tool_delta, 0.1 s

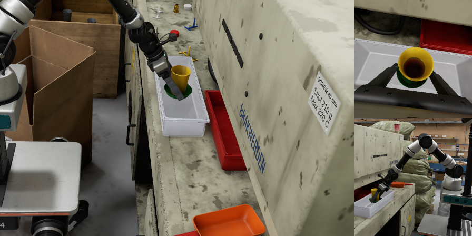R 122 963 1478, 57 82 7, 12 0 -99, 106. Camera 1033, 7 60 80, 99 -12 0

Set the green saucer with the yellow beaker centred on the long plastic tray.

R483500525500500500497
